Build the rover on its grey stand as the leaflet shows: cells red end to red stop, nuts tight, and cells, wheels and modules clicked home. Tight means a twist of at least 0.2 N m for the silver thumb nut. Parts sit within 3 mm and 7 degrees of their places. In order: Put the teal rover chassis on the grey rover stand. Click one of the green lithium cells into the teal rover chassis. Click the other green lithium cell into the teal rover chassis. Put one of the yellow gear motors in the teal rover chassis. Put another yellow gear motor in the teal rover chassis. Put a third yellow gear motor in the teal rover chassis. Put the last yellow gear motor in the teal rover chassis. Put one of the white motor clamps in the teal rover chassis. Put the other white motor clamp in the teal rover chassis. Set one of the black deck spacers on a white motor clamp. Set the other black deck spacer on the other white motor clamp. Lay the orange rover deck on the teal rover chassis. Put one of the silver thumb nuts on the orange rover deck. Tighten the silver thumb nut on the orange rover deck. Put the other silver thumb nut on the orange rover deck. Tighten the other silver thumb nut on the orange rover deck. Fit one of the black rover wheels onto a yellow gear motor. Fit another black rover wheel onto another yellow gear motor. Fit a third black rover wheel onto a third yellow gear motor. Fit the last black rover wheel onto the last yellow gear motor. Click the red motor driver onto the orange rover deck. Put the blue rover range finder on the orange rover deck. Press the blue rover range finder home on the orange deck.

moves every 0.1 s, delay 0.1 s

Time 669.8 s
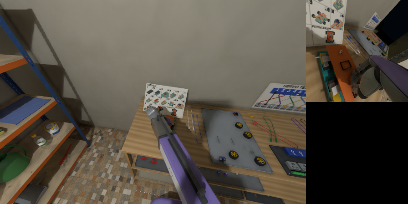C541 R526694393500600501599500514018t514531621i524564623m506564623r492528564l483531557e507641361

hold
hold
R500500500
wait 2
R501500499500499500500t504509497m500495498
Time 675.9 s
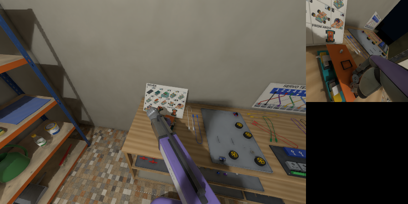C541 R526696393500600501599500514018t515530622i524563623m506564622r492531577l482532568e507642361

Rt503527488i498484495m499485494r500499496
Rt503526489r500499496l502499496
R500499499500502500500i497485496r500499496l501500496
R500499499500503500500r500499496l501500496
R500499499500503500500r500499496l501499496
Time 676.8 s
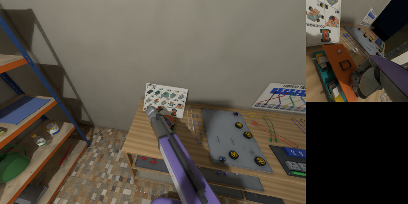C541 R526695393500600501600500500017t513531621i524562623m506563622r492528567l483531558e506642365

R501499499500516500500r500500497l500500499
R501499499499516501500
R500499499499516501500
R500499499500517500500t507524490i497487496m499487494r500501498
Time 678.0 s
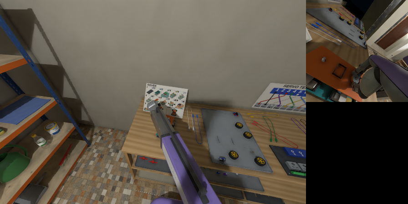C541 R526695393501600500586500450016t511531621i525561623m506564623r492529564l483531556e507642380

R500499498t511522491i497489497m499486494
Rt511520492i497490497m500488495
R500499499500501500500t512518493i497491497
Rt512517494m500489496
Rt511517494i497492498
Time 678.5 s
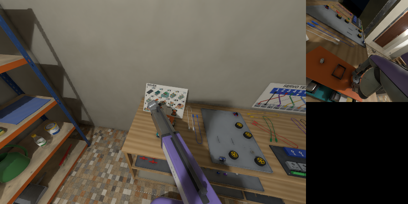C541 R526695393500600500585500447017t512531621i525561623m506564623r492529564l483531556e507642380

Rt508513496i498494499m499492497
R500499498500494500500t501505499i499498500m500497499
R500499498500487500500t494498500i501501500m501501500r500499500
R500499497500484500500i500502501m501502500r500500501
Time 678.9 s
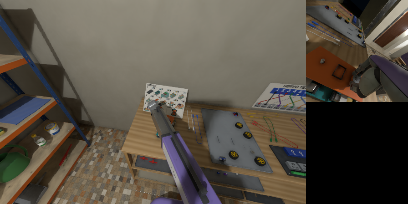C541 R526695393500600500587500452018t517530622i525561623m506565623r492529564l483531556e506642378

R501499497500482501500t495498499r500500499
R501499498501476501500t498498499i500501500m500502499r500500499
R501499499501470500500t499497500i500503500m500503500
R501499498501467500500t501498500i499507500r499501504l500499504
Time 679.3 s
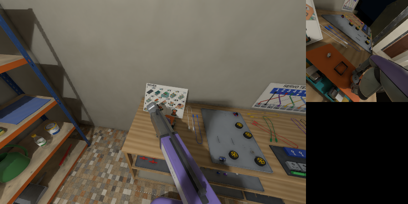C541 R526695393499600500598501479023t512527621i525564623m507567623r493529565l483531557e506642370

R501499498500468500500t502499501i499505500m500501500r499501506l500500508
R501499499500479499500t502500501i499502500m500499500l500500506
R501499499501491499500t502501500i500499499r500501503l499502509
R501499499501498500500r500501503
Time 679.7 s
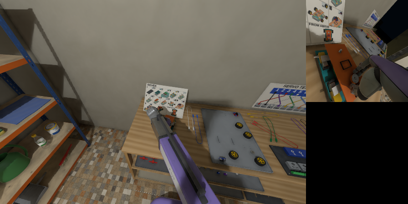C541 R526695393500600499599500514028t514526622i524569623m507568623r492530571l483530563e507642362

R501499499t501501500i500499500r500501503
Rr499501503
Rt500503500i500497500m500496500r499501504l501501503
R501500500t500505500i500494500m500495500l501501502
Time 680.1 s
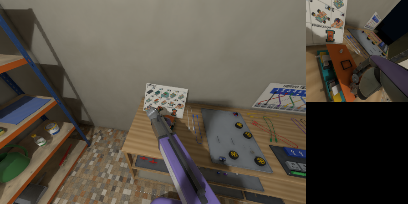C541 R526695393500600500599500514026t515527622i524568623m507568623r491531575l481532569e507642361

R501500500500501500500i500494499m500495500
R501500500500502500500t500501500i499499500m500499500
R500500500500502500500t502511496i499496499m499494497r500499498l501500499
R500500500500503500500t503522491i498490497m499489495r500499496l502499496
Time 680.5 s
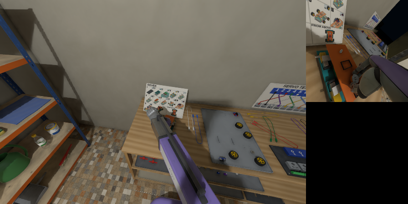C541 R526695393500600500599500513021t514529622i524564623m507564623r491532578l482532571e507642362

R500500500500506500500t504528488i498486496m499486494
R501499500500510500500t504526489m499486494r500499496l502499496
R501499499500514500500t505526489m499485494r500499496l502499496
R501499499500516500500r500499496l501499496
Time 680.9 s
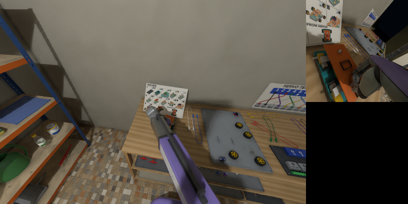C541 R526696393500600500600500503017t512531621i524563622m506564623r491531574l483531565e506642365

R501499499500517500500t507526489r500499496l501499496
R501499499500516501500i497487496r500499496l501500497
R501499500500513501500t509526488r500499496l501500497
R501499500500510500500i497486496r500499496
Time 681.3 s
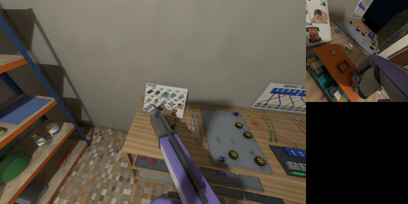C541 R526696393500600500598500480017t511531621i524563623m505563623r491529570l484530560e506642371

R501499500500507500500t510527488r500500496l500501498
R501499499500506500500r500500496
R501499499500505500500
R501499499500505500500t508526488m500485493r500500496l500500499
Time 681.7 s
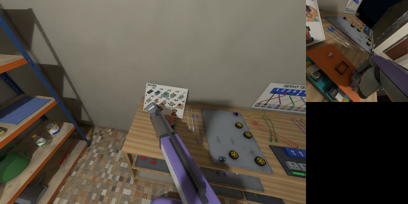C541 R526695393500600500596500471016t513531621i524562623m505563623r492529566l483531557e506642374

R500499499500508500500
R500499499500512500500
R501499499500513501500
R501500499500510501500
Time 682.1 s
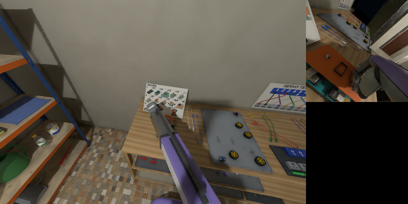C541 R526695393501600500591500459016t513532621i524562623m505564623r492529564l483531556e506642377

R501499499500507500500
R501499499500506500500
R501500499500506500500
R500499499500506501500t511526488
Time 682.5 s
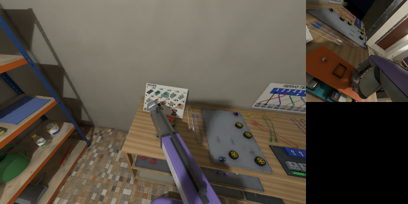C541 R526696393500600500587500451016t512532621i524562622m505564623r492529564l483531556e507642380

R500499499500505501500
hold
R500499499500501500500
hold
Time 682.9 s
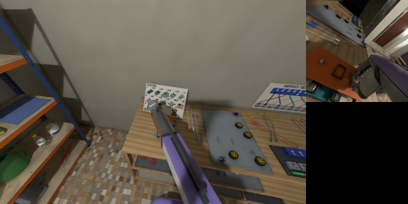C541 R526695393500600500585500447016t513532621i524562622m505564623r492529564l483531556e507642381

hold
R501500498500494500500t506514496i498493499m500491497r500500499
R501500498500487500500t499500500i500499500m500499500r500500501
R501499498501484500500t500499500i500501500m500501500r499500500
R501499498501485500500t500501500i500499500m500499500r500500499
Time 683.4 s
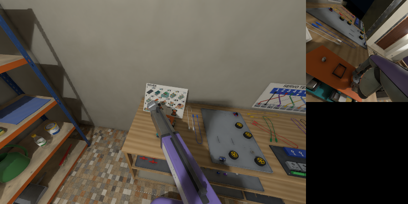C541 R526695393500600500590500457019t513530622i525563623m505565623r492529565l483531556e506642377

R501497498500490500500m500500499r500500499
R501495498t500501500i500500499m500501500
R501495499t499498499i500506500m500505500
Rt500493499i500509499m500507500r500500503l500501504
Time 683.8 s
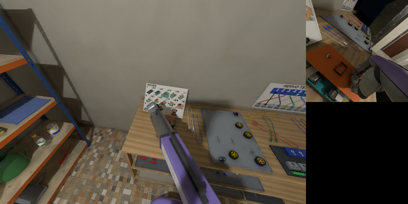C541 R526695393500600500595500468021t513528622i525564623m505566623r492529564l483531556e506641374

R501498499t501493499i499510499l500500505
Rt502496500i499504499m501502500r500502509l500500509
Rt502500501i499500500l500499508
Rr500501505l500501507
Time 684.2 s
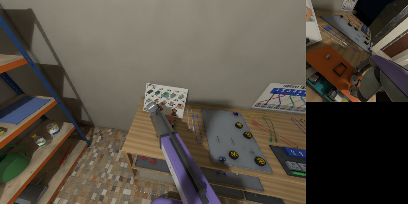C541 R526694393500600500595500467035t514522621i524573622m506572623r492530572l482531563e506641374

Rr499501503l500502505
R501497499t500498500i500502500m500503500r499501503l500502504
R501487499i500503500
R502474499500499501500r500500501
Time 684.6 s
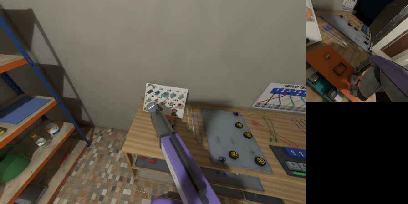C541 R526693393500600500595500467036t515522622i524573623m506573623r491531577l482532569e506640374

R509461497500497501500
R520457494500494500500
R539469489500492500500
R557487485500491500500
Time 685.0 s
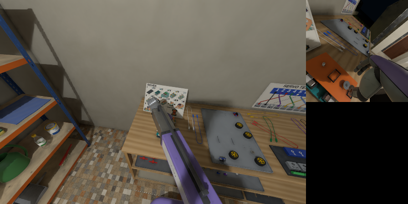C541 R531679391500600500596500473039t515521622i524575623m506574623r491531578l482532570e513627370

R566500483500492500500
R567505482501492499500
R567508482501492499500
R567509482500493499500
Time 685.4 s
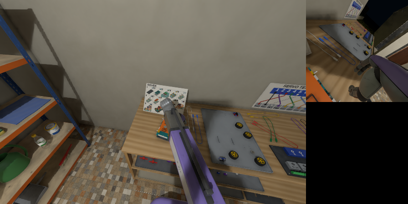C541 R556679385499600500599501484039t515521622i524575623m506574623r491531578l482532570e535628359

R568510482500493499500
R567510482500493499500
R567510482500492499500
R568510483501492499500
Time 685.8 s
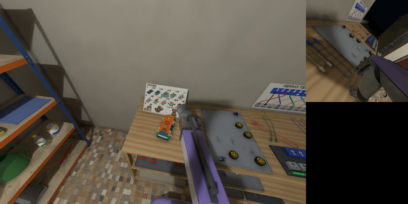C541 R583683378499600500600501494039t515521622i524575623m506574623r491531578l482532570e557631350

R567510483501493499500
R567510482500493499500
R567510482500493499500
R566510482501493499500
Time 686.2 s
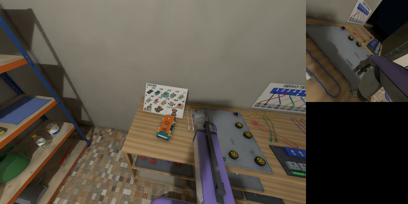C541 R610687371499600500600501505039t515521622i524575623m506574623r491531578l482532570e578635341

R567510482501493499500
R566510483500492499500
R567510483500492498500
R567510483500493499500
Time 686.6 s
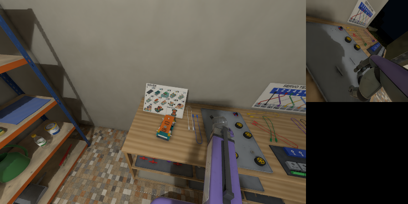C541 R636691365499600500599501516039t515521622i524575623m506574623r491531578l482532570e601638334

R566511482501493499500
R566511482501493499500
R567512482500493499500
R565513484500493499500
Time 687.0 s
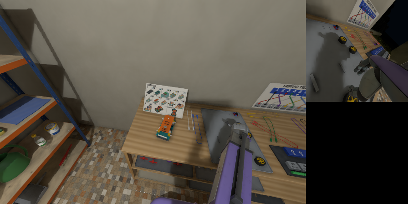C541 R663696358499600500597501526039t515521622i524575623m506574623r491531578l482532570e624642327

R562516484500493499500
R556518485501493499500
R545521488501494499500
R533522491500495499500
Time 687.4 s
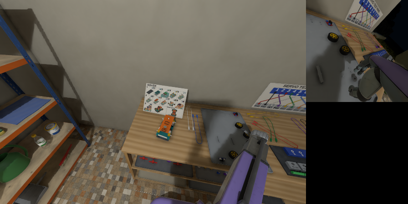C541 R686702352499600500594501535039t515521622i524575623m506574623r491531578l482532570e645648322

R519520495500497499500
R507516498
R501509499
hold
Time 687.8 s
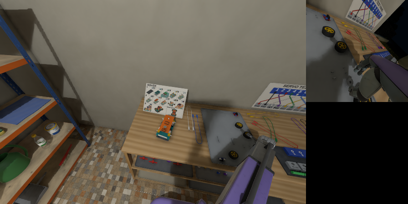C541 R693710350500600500592500539039t515521622i524575623m506574623r491531578l482532570e649654321

hold
hold
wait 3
R499499501
hold
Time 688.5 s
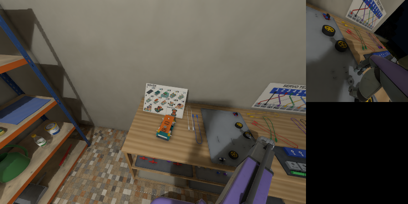C541 R693710350500600500592500539039t515521622i524575623m506574623r491531578l482532570e649655321

hold
hold
R499508499
R498516498
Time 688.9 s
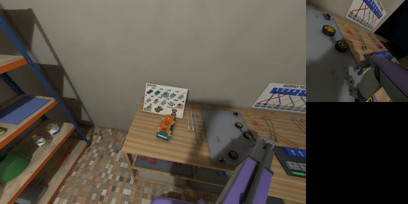C541 R693711350500600500592500539039t515521622i524575623m506574623r491531578l482532570e649655321

R499519498
R499516499
R499510500
hold
